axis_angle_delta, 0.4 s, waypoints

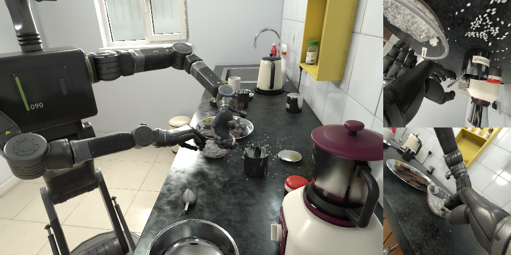R 323 404 960, 11 57 -82, 14 80 58, 0, tips 16 41 124, 22 54 125, 5 56 125, -12 62 121, -28 52 109. L 464 467 1027, 95 -29 5, 16 63 76, 36, tips 15 -21 125, 21 -72 125, 4 -72 125, -12 -73 122, -28 -75 109. Camera 980 -40 1410, -76 50 -42, 57 82 -6

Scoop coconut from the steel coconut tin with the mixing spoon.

right position: 0.0 0.0 0.0; rotation: 0.66 0.75 -0.01 0.2; gripper: 0.0; thumb: 0.6 2.3 -1.0; index: -0.3 -2.2 -1.1; middle: 0.0 -0.5 -0.2; ring: 0.0 -0.3 -0.1; little: 0.0 0.0 0.0
left position: 0.0 0.0 0.0; gripper: 3.7; thumb: 0.0 0.0 0.0; index: 0.0 0.0 0.0; middle: 0.0 0.0 0.0; ring: 0.0 0.0 0.0; little: 0.0 -0.1 0.0
